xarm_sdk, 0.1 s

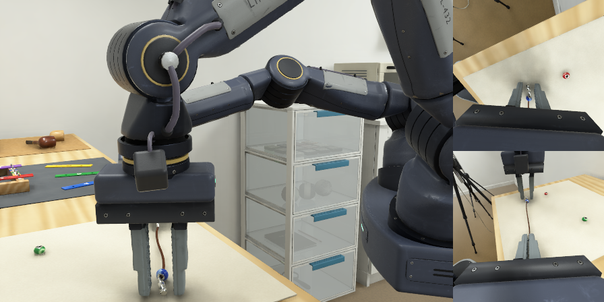R 480 344 22, -39 77 -50, 89 45 0, 2. L 393 520 15, 2 -5 -100, 95 30 0, 24. Camera 216 897 230, 27 -94 -19, -96 -27 -1
right.set_servo_cartesian([479.6, 343.7, 22.4, 179.8, -59.8, 116.9])
right.set_gripper_position(19)
left.set_servo_cartesian([393.0, 520.1, 15.3, 180.0, 3.0, 107.4])
left.set_gripper_position(187)

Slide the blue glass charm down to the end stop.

right.set_servo_cartesian([479.7, 343.7, 22.4, 179.9, -59.9, 117.0])
right.set_gripper_position(3)
left.set_servo_cartesian([393.3, 519.5, 15.2, 180.0, 3.0, 107.7])
left.set_gripper_position(196)
